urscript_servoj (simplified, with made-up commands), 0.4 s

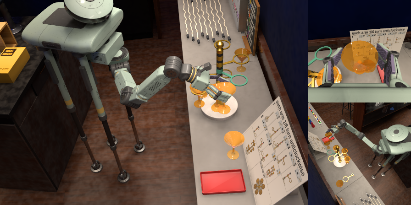R joints 55 98 -38 62 -99 79 -9, 901 -247 1228, 84 23 -50, 26 -97 0, 88. Torso joints 595. Base. Camera 1134 -1266 2209, -35 62 -70, 92 38 -12
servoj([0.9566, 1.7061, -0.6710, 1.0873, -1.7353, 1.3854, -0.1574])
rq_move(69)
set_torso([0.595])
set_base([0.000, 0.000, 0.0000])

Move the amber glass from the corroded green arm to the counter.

servoj([1.1027, 1.4986, -0.7020, 1.3910, -1.8135, 1.3529, -0.0602])
rq_move(74)
set_torso([0.590])
set_base([0.000, 0.000, -0.0001])
